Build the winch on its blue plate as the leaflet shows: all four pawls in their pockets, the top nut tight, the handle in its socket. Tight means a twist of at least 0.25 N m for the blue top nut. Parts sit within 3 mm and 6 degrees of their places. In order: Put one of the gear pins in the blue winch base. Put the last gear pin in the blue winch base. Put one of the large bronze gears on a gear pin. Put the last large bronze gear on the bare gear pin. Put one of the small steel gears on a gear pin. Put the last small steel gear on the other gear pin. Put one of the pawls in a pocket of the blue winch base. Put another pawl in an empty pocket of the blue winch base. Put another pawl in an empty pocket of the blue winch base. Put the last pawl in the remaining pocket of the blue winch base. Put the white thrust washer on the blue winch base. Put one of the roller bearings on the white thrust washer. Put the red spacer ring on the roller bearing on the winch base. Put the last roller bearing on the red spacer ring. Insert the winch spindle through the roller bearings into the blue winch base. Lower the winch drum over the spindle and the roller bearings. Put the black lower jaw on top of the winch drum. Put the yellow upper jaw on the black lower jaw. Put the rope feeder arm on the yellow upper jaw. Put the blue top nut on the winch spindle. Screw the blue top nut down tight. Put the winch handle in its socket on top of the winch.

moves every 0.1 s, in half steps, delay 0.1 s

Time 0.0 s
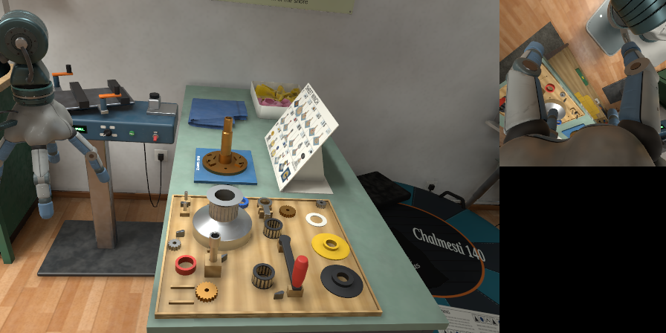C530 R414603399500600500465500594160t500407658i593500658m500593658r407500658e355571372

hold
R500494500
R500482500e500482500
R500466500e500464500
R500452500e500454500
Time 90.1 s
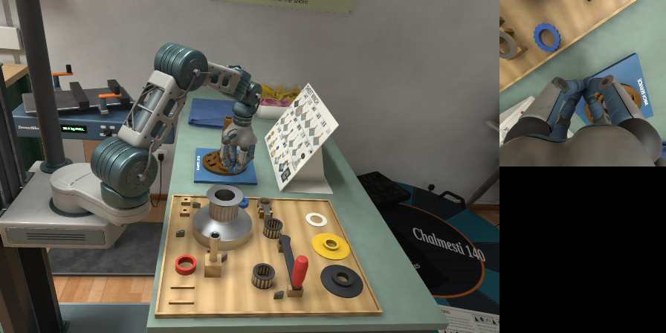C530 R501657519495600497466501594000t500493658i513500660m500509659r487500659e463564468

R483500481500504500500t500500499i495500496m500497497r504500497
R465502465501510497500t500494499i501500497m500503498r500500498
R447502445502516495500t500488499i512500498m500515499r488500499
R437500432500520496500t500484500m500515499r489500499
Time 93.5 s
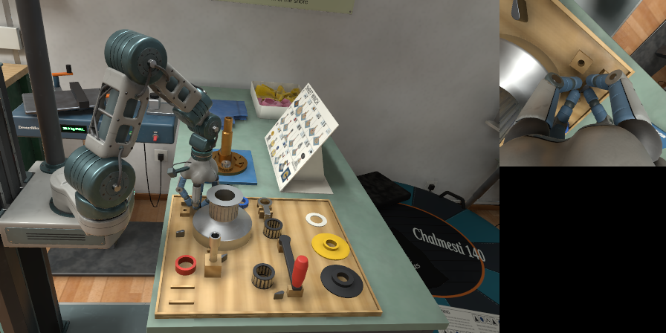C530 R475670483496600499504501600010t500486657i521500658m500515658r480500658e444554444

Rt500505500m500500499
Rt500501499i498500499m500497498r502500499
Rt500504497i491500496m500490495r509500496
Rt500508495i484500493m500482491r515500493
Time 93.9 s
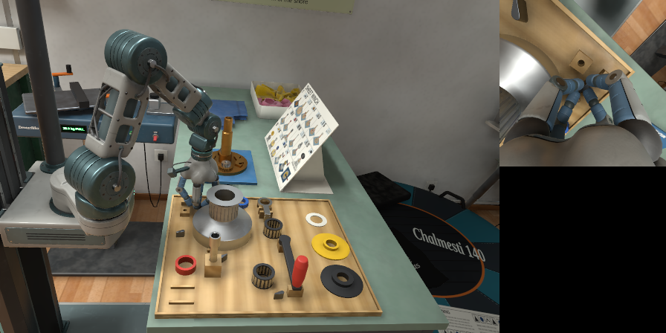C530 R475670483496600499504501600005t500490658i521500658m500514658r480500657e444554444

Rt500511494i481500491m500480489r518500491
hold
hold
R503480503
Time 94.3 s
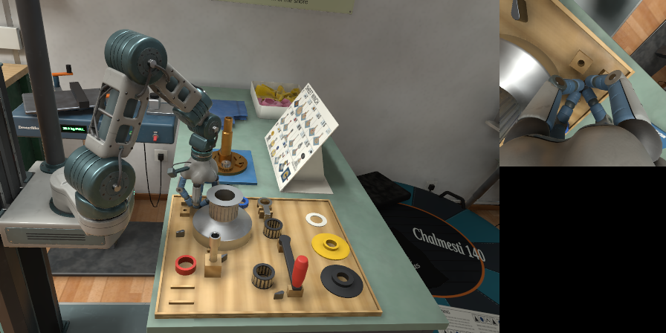C530 R475670483496600499504501600002t500491657i519500657m500512657r482500657e444554444

R508460509500496500500
R524454531500488500500
R542462556502478499500
R557476575499472498500
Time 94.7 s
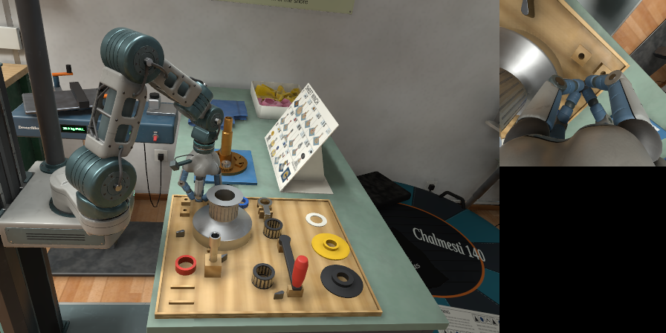C530 R478662487497600500499500600002t500491657i519500657m500512657r482500657e445553444

R561484584499470498500
R561488589500468500500e551528565
R562488591500468500500e550534568
R562486591500468500500
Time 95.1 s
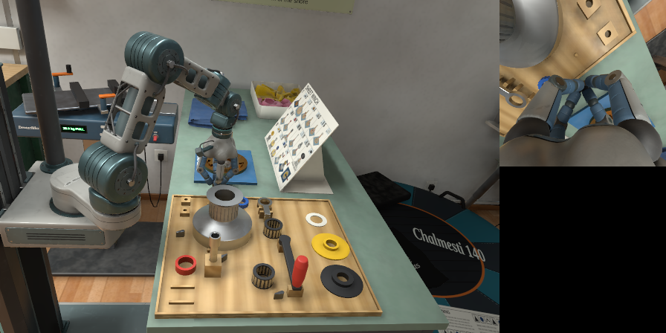C530 R491659504496600499476500597002t500491657i519500657m500512657r482500657e456559458

R560486592501468502500
R558488592501468502500
R556488591501468502500
R550488594499466503500
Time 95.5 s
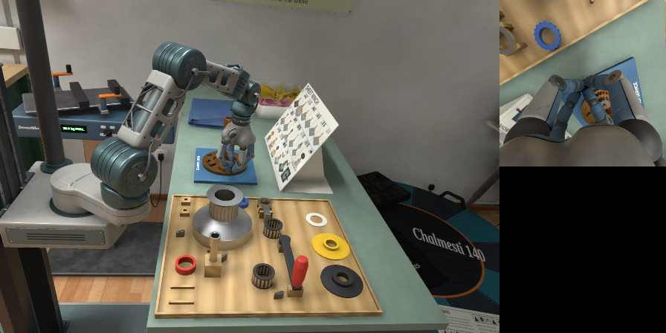C530 R502656521495600498457500590002t500491657i519500657m500512657r482500657e464564469

R542492595500466504500
R525500587499468507500i482501490r516501491
R506506574499472507500i482501490r516501491
R488510551498478505500i482501490r516501491
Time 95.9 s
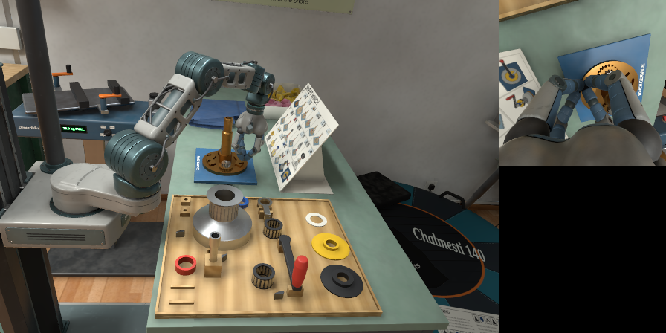C530 R510655540492600495437498578002t500491656i519500657m500512657r482500657e474573487

R479512531498486505500i482501491r516501492
R483508512i482501491r516501492
Ri482501491r516501492
Ri482501491r516501492
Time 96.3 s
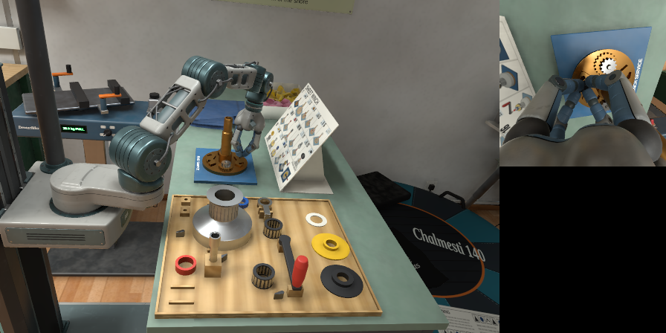C530 R507657547488599492429497570002t500491656i519500657m500512657r482500657e475576495

Ri482502491r516502492
Ri482502491r516502492
R500508500i482502491r516502492
R500522500i482502491r516502492
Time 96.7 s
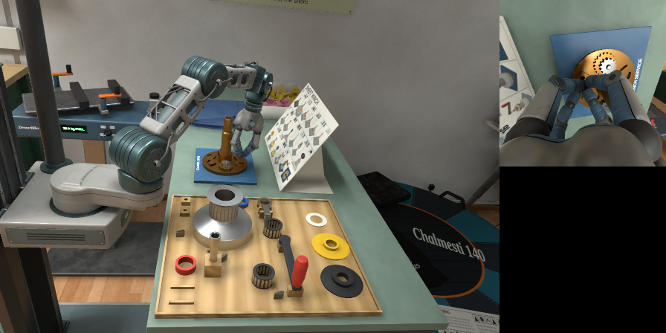C530 R507657547488599493429497570002t500491656i519500657m500512657r482500657e475576494

R500530500t500509495i482502491r516502492
R500528500i482502491r516502492
R500520500i482502491r516502492
R502512504i482502490m501481489r516502492
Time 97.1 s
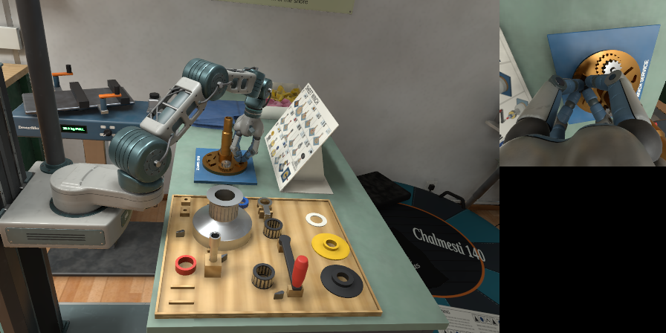C530 R507663547488599493429497570002t500491657i519500657m500512657r482500657e476578495

R503508503i482502490m501481489r516502492
R503506503502500499500i482502490m501481489r516502492
R503506501505500498500i482502491r516502492
R499506498509500496500i482502491r516502492
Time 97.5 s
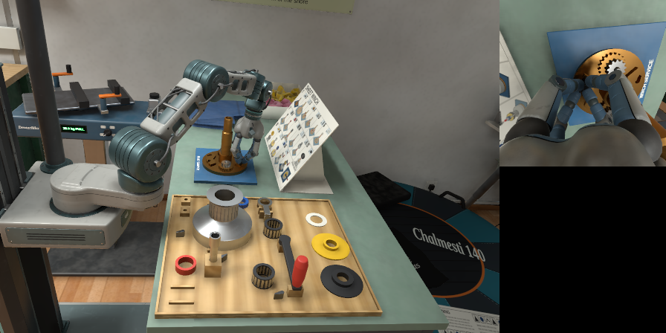C530 R508664548489599494429496570002t500491657i519500657m500512657r482500657e476579495

R498504496509500496500i482502491r516502492
R499502498505500498500i482502490m501481489r516502492
Ri482502491m501482490r516502492
Ri482502491m501482490r516502492
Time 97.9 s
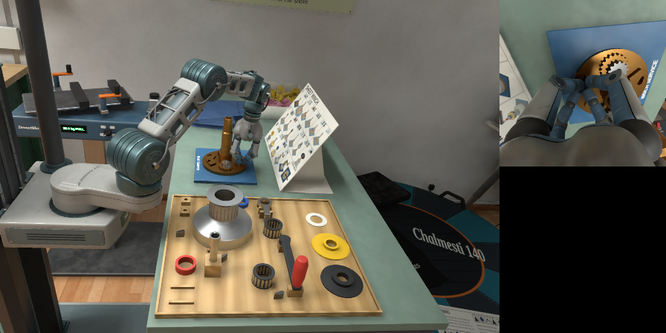C530 R508665548491600498429495570002t500491657i519500657m500512657r482500657e475578493

Ri482502491m501482490r516502492
Rt500507496i486502493m501486492r512502494
Rt500502499i495501498m500495498r504501498
Rt500499500i501500500m500501500r499500500
Rt500497500i503500500m500503500r497500500
Rt500495500i505500500m500505500r495500500
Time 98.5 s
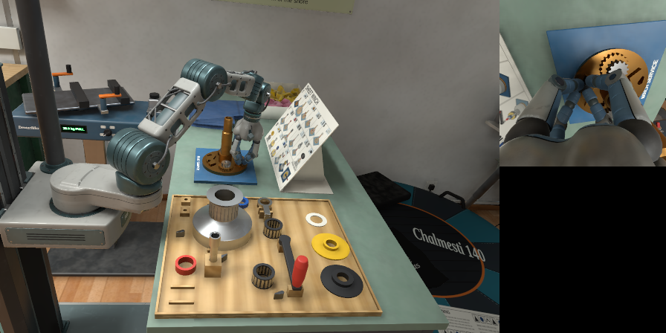C530 R508665548491600498429495570004t500490657i521500657m500513657r480500657e475578492

Rt500485500i510500500m500513500r489500500
Rm500515500r492500500
Rt500491500i503500500m500514500r498500500
Ri496500500m500509500r503500500
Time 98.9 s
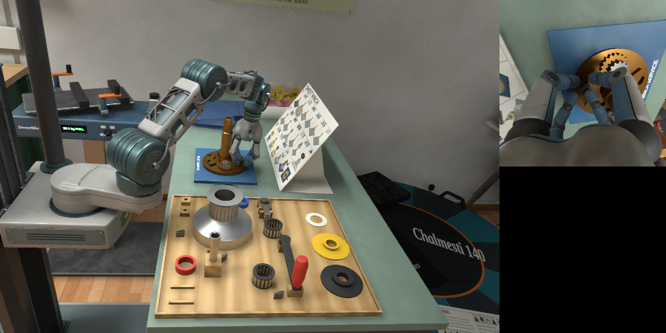C530 R508665548491600498429495570029t500476657i530500657m500524657r472500657e475578493

Rm500500501
Rm500496501
hold
Rm500496500
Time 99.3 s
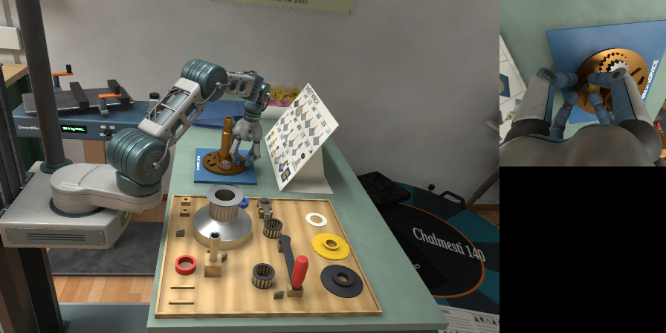C530 R508665548491600498429495570034t500475657i525500657m500528658r475500657e475578493

Rm500496499
R503490497t500504500i495500500m500499499r504500500
R506468493499502498500
R511440484500508496500i495500500
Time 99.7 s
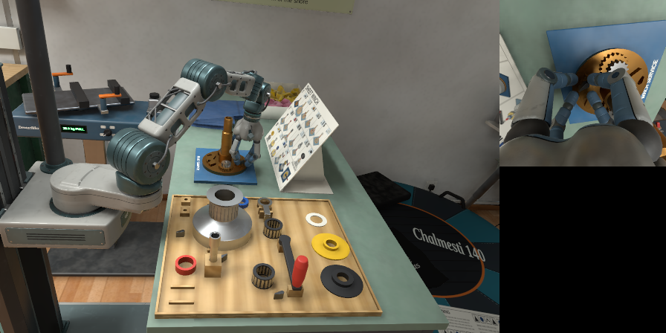C530 R508664548491600498429495570030t500476657i524500657m500525658r476500657e475577492

R519420470499516494500t500504500i496500500r504500500e488470464
R518414453501520493500t500501500i497500499m500496499r502500499e485464450
R511422441501524493500t500505498i491500496m500489497r508500497
R493436429499526494500t500501500i499500500m500496500r501500500
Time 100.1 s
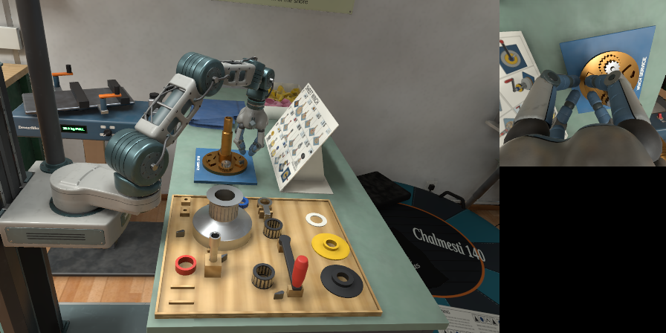C530 R512648540496600500437497578024t500480657i518500657m500524657r481500657e471569482

R474450415498528495500t500501501i501500501m500497501r500500501
R459464407498528496500t500499501i501500501m500501501r499500501
R450474402499528498500t500505498i492500497m500492497r507500497
R445482404498528501500t500500501i502500500m500499500r500500501
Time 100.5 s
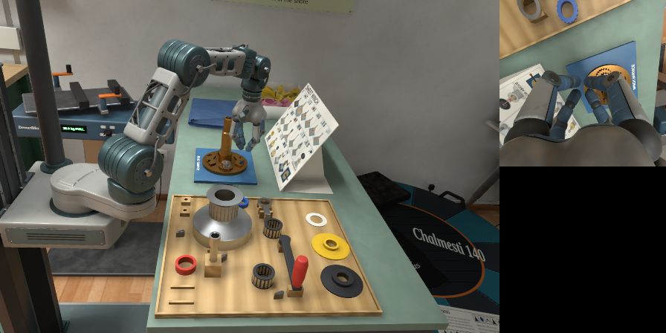C530 R506638523500600500454500589018t500482657i516500657m500519657r482500657e460559465

R441486406498526501500t500499501i503500501m500500501
R439490407498526501500
R438494405498526501500
R439496407499524503500
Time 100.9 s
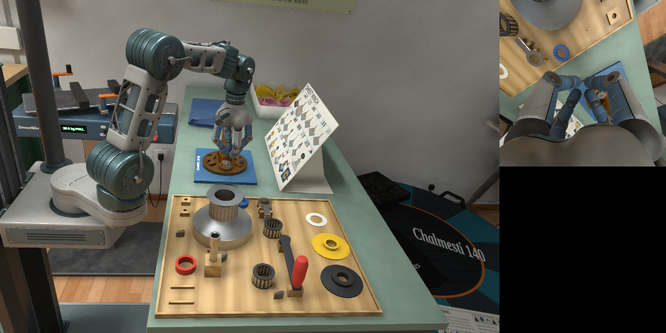C530 R495636505500600500470500595016t500482658i517500657m500518657r483500657e450553451

R437496407499524503500r499500500
R437500407501524502500
R437504407499526503500
R439508407499526503500
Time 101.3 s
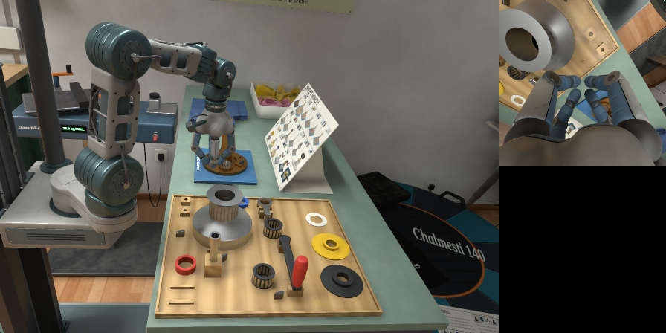C530 R482635486501600501487500599017t500482658i518500657m500518657r482500657e436549434

R441514406498526501500
R444524407500528500500
R449534409500532500500e428500451
R460550415500532500500
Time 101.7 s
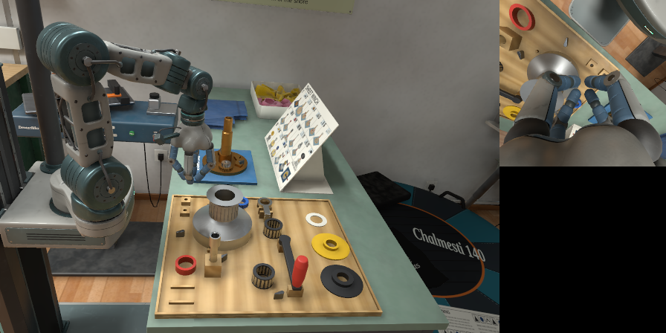C530 R469639464501600501510499600017t500482658i518500657m500518657r482500657e417549416

R473570424500532500500
R493582444502528499500e493498514
R511586467502524499500e522500534
R518574486501518497500e537506539
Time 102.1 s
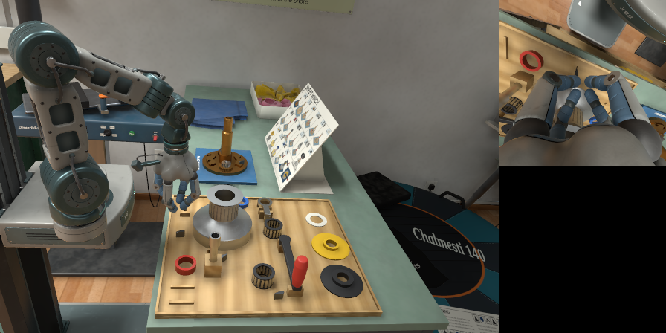C530 R464652451502600501529499596017t500482658i518500657m500518657r482500657e413548415

R521556497501512497500e537510530
R516534502
hold
hold
